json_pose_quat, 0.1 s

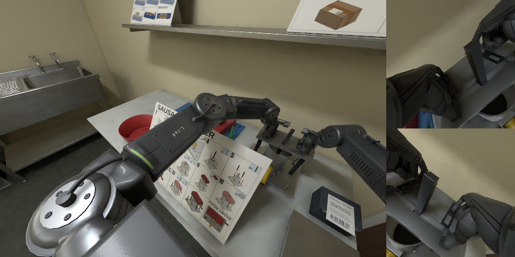R 735 -50 177, -1 18 -98, 100 9 0, 29, tips 13 10 91, 13 68 91, 6 36 62, -8 34 55, -18 33 50. L 735 70 174, -3 -19 -98, -100 9 1, 28, tips 12 -11 91, 13 -67 91, 5 -36 62, -8 -34 55, -18 -33 50. Base. Head 41 40. Camera 120 55 630, 58 49 -65, 65 -76 0
{"right": {"position": [0.735, -0.050, 0.177], "rotation": [0.068, -0.673, -0.734, -0.063], "gripper": 0.029, "thumb": [0.013, 0.010, 0.091], "index": [0.013, 0.068, 0.091], "middle": [0.006, 0.036, 0.062], "ring": [-0.008, 0.034, 0.055], "little": [-0.018, 0.033, 0.050]}, "left": {"position": [0.735, 0.070, 0.174], "rotation": [0.075, 0.670, -0.736, 0.058], "gripper": 0.028, "thumb": [0.012, -0.011, 0.091], "index": [0.013, -0.067, 0.091], "middle": [0.005, -0.036, 0.062], "ring": [-0.008, -0.034, 0.055], "little": [-0.018, -0.033, 0.050]}, "base": [0.000, 0.000, 0.000], "head": [0.707, 0.706]}

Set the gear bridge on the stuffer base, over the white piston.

{"right": {"position": [0.735, -0.050, 0.181], "thumb": [0.013, 0.010, 0.090], "little": [-0.018, 0.033, 0.049]}, "left": {"position": [0.735, 0.069, 0.178], "rotation": [0.075, 0.670, -0.736, 0.059], "gripper": 0.029, "index": [0.012, -0.067, 0.091], "ring": [-0.008, -0.033, 0.055]}, "head": [0.705, 0.706]}
